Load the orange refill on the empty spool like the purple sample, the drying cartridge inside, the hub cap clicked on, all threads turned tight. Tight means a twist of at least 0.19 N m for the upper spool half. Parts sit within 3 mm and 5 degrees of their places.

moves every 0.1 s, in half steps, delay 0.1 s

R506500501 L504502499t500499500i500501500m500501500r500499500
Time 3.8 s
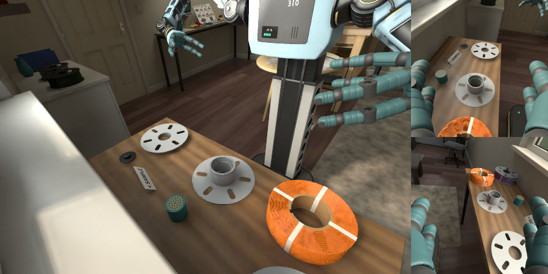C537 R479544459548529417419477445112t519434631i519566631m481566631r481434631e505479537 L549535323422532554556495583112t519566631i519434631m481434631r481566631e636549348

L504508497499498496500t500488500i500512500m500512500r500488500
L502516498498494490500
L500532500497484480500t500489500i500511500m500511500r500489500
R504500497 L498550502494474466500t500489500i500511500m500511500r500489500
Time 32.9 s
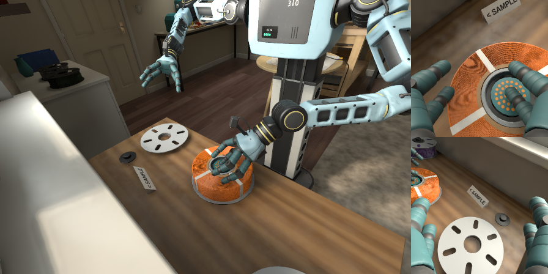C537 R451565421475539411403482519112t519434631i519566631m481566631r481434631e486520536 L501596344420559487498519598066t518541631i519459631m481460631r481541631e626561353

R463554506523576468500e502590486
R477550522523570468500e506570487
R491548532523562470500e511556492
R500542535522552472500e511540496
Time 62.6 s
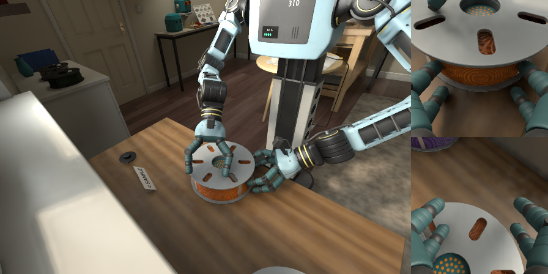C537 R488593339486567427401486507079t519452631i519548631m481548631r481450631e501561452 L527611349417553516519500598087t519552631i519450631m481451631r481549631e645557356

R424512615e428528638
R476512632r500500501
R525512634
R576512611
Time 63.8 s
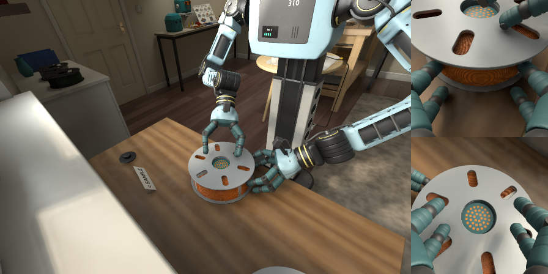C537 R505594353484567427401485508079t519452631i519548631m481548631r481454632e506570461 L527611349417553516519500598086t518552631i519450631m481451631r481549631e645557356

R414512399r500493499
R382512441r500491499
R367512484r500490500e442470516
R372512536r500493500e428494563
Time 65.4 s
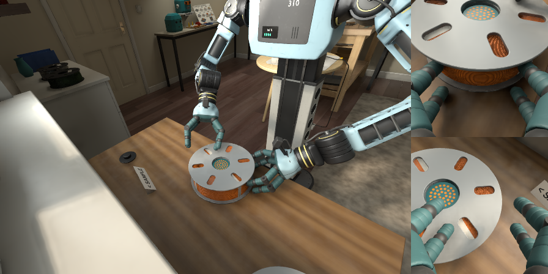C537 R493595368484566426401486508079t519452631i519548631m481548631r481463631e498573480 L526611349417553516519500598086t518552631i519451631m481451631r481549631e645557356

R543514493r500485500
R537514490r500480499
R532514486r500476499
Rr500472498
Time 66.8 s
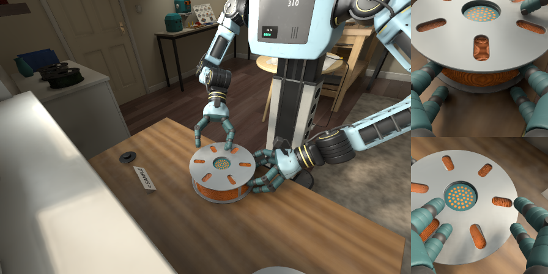C537 R498593367484567427402485508070t519458631i519544631m481544631r481452632e500574477 L527611349417553516519500598088t518553631i519449631m481451631r481550632e645557356

R386478522493530495500t500511500i500489500m500489500r500510500 L537508490t500509500i500490500m500490500r500510500
R359498528493538495500t500510500i500488500m500489500r500511500e465484559 L549506488t500505500
R345516531491542493500t500505500i500494500m500489500r500512500e469486556 L544494486i500495500
R337524532491546495500t500505500i500495500m500495500e472486549 L534476488
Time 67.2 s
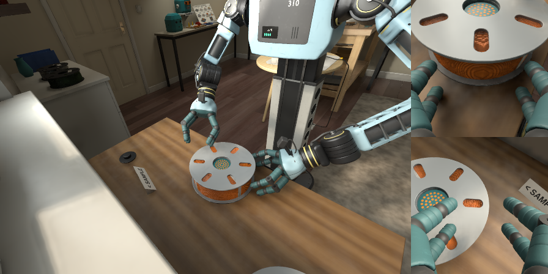C537 R478591371473565429404488526044t519471631i519531631m481532632r481466632e496572481 L532611348417553516519500598105t518561631i519440631m481441631r481559632e649555356

R335526532491546495500i500496500m500496500r500505500 L528440485499504496500m500499500
R335528532491546495500t500503499i500496499m500496499r500503499 L529404481499508494500
R335528532491546495500t500501500i500497500m500498500r500502500 L540374475498512490500
R335528534491546493500i500499500 L550358471498516488500
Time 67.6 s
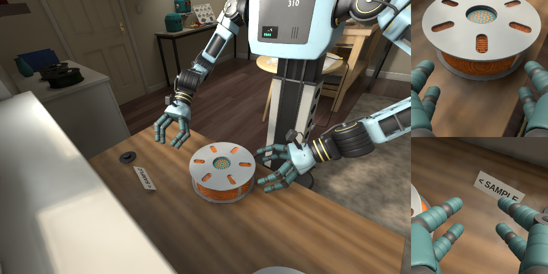C537 R452595376458563434413493548038t519474631i519528631m481527631r481472631e494570482 L535598346419555518521501598105t518560631i519440631m481440631r481560631e654545353

R335528534491546493500t500499500 L555362468500516486500
R339526534491546495500e475474484 L552378471500516488500
R355524529493538497500 L543412478501512492500
R377522525493530497500 L530444487
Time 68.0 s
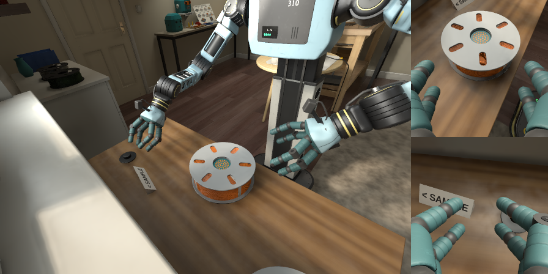C537 R429598380447561441424498565038t519473631i519527631m481527632r481473631e492568478 L541580343424560522528500596105t518560631i519440631m481440631r481560631e659531351

R412516519 L521472492
R445512513498510500500 L513490496
R475506506 L512500498500502500500
L510502498
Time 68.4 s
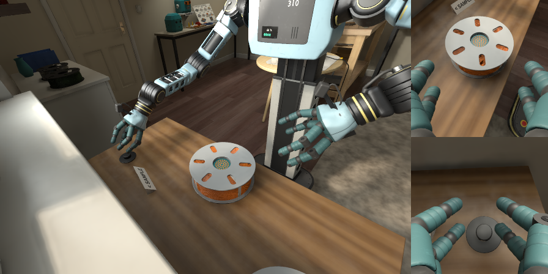C537 R414601383442561445431500573038t519473631i519527631m481527632r481473631e490565475 L543574342425561524530500595105t518560631i519440631m481440631r481560631e660528351

hold
R504502499
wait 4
R508502499
hold
hold
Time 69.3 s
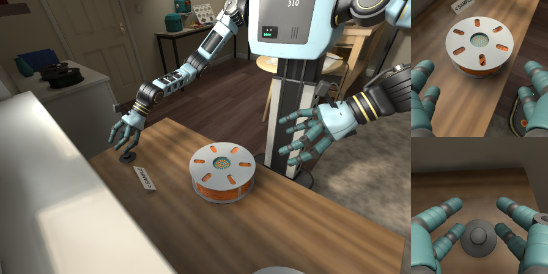C537 R413601384442560446432500573038t519473631i519527631m481527632r481473631e490564474 L543574341425561524530500595105t518560631i519440631m481440631r481560631e660528351

hold
R506510499
R506520501
R506538501502500498500
R504550501
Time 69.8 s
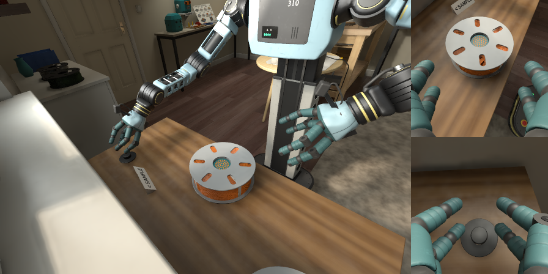C537 R413603384442561446432500573038t519473631i519527631m481527632r481473631e491565474 L543574341425561524530500595105t518560631i519440631m481440631r481560631e660528351

R504546501
R506536499
R506526499
R506520501t500506500i500494500m500493500r500507500
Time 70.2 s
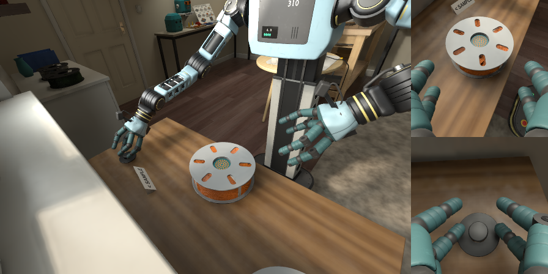C537 R413609384442561446432500573038t519473631i519527631m481527632r481473631e492565472 L543574341425562524530500595105t518560631i519440631m481440631r481560631e660528351

Rt500502500i500497499m500497499r500503499
R506506501t500504499i500492498m500492498r500508498
Rt500503499i500493498m500490497r500508497 L508506499
R506504499r500507498
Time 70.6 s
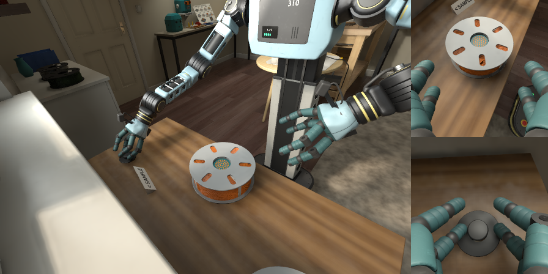C537 R413610384442561446432500573027t519477630i519521630m481525631r481477631e492566472 L544574342425561524530500595105t518560631i519440631m481440631r481560631e660528351

Rt500503499i500495499m500490497r500508498
Ri500496499m500489497r500509498
Rt500505499i500493498m500485496r500513497
Rt500506499i500493498m500489497r500512497
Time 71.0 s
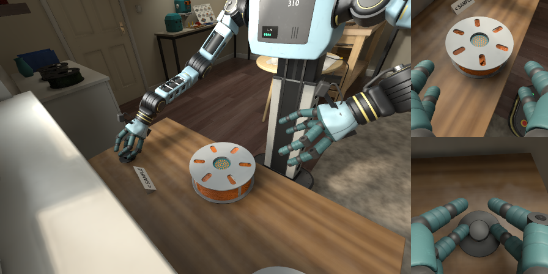C537 R413610384442561446432500573020t519480629i519516629m481520630r481480630e492566472 L543574341425561524530500595105t518560631i519440631m481440631r481560631e660528351

Ri500494498m500489497
hold
Ri500498500
hold
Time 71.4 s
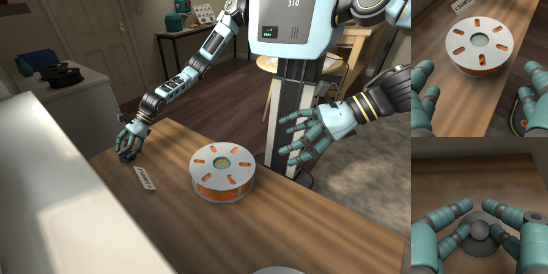C537 R413610384442561446432500573007t519486629i519509627m481519630r481481630e492566472 L543574342425561524530500595105t518560631i519440631m481440631r481560631e660528351

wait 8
R506502499
R506488499
R510470498500498500500
R525434492500492500500
R550406483500484500500e474490547
R590408470500476500500e482496550
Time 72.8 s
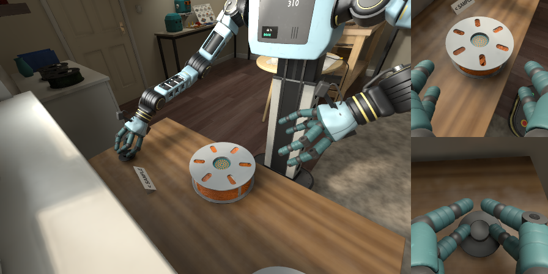C537 R415605383443561445431500572007t519486629i519509627m481519630r481481630e491565475 L543574341425562524530500595105t518560631i519440631m481440631r481560631e660528351

R625428458500472500500e494506546
R649454448502470500500e506516535
R663470444502468500500e513520526
R666480441500468500500e516520520
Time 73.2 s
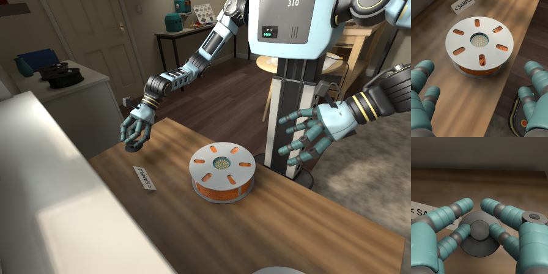C537 R432593377451561438421500562007t519486629i519509627m481519630r481481630e492567478 L543574342425561524530500595105t518560631i519440631m481440631r481560631e660528351

R668482441500468500500e517518515
R669482443500468500500
R669482443500468498500
R669484443500466498500
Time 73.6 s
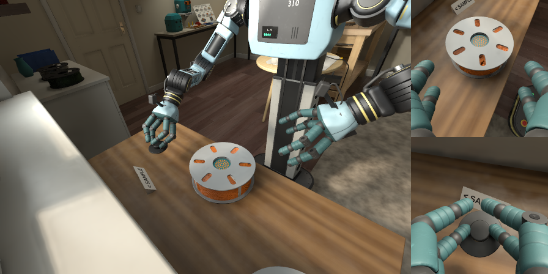C537 R461589367463561430411499546007t519486629i519509627m481519630r481481630e496571476 L543574342425561524530500595105t518560631i519440631m481440631r481560631e660528351

R668484441500466498500e518510489
R666484441500468500500e518508485
R663486444500470500500e519506480
R648504450500474500500
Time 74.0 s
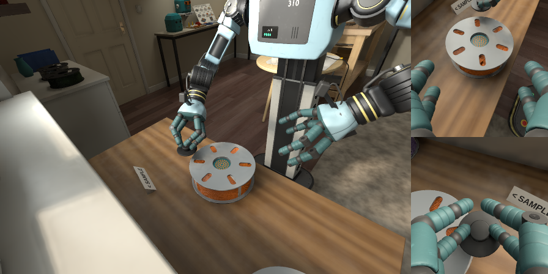C537 R486586358475561425405499531007t519486629i519509627m481519630r481481630e502572470 L543574341425562524530500595105t518560631i519440631m481440631r481560631e659528351

R625524458500478498500
R582536472
R548536484
R521528492
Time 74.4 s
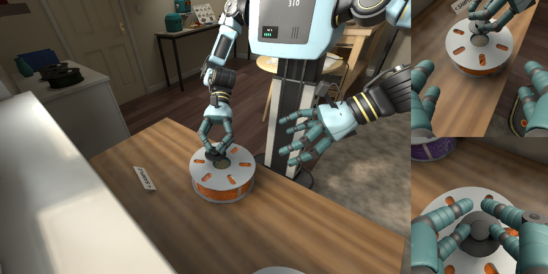C537 R502590353483561423402500522007t519486629i519509627m481519630r481481630e507574466 L544574341425561524530500595105t518560631i519440631m481440631r481560631e659528351

hold
hold
hold
hold
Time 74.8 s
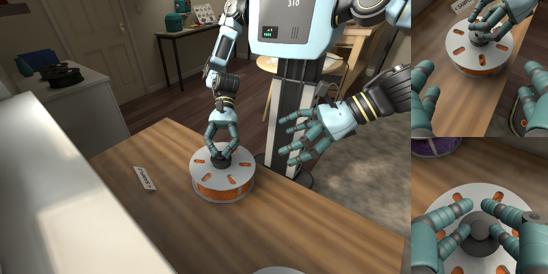C537 R503592353483561422402500521007t519486629i519509627m481519630r481481630e508574466 L543574341425561524530500595105t518560631i519440631m481440631r481560631e659528351

hold
hold
R500502498
hold
hold
R500504498
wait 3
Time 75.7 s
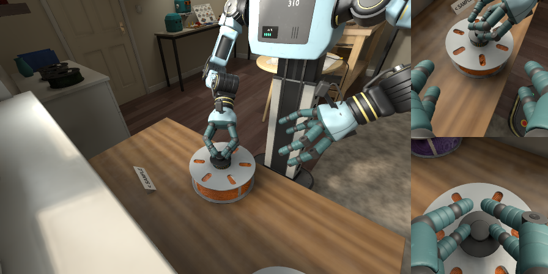C537 R502592353483561422402500521007t519486629i519509627m481519630r481481630e508574466 L543574341425561524530500595105t518560631i519440631m481440631r481560631e659528351

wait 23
R506506497502500502500
R510512496
R510516496
R508518497
R504518497
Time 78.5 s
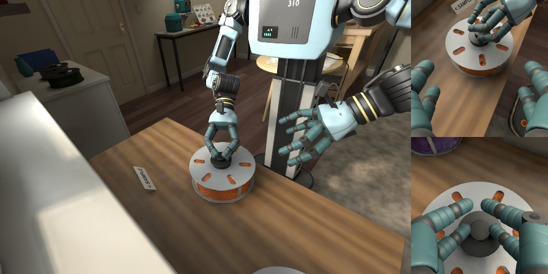C537 R503593353483561423402499521007t519486629i519509627m481519630r481481630e508574466 L543574341425561524530500595105t518560631i519440631m481440631r481560631e659528351

R504520497
R502524498
R504528499
R502528500
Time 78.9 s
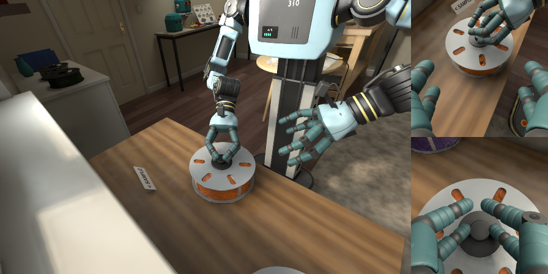C537 R503595352483561423402500521007t519486629i519509627m481519630r481481630e509575466 L543574342425561524530500595105t518560631i519440631m481440631r481560631e659528351

R502534500
R502534498
hold
R500526498
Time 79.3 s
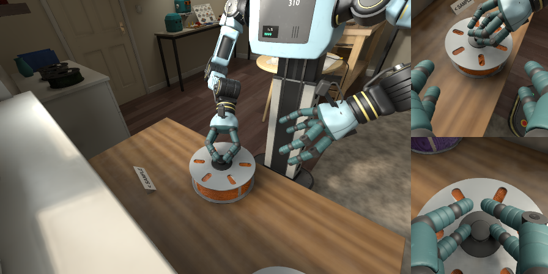C537 R503596352483560422402500521007t519486629i519509627m481520630r481482630e509575466 L544574342425561524530500595105t518560631i519440631m481440631r481560631e659529351

R500516498e476500528
R500510498
R500502498
R500498498
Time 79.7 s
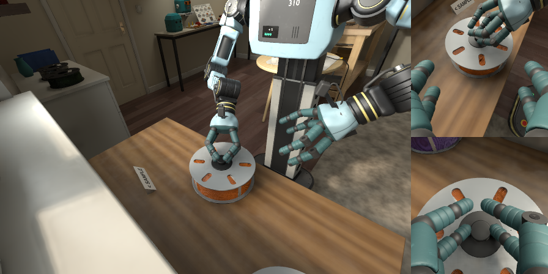C537 R503596352483561423402500521007t519486629i519509627m481520630r481482630e508575466 L544574342425561524530500595105t518560631i519440631m481440631r481560631e659529351

R502496498
hold
hold
hold
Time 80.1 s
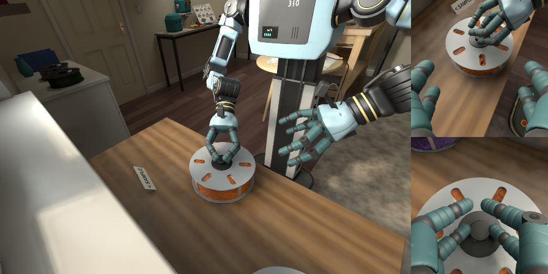C537 R503595352483562423402500521007t519486629i519509627m481519630r481481630e508575466 L543574341425561524530500595105t518560631i519440631m481440631r481560631e659528351

hold
hold
hold
hold
R502500500
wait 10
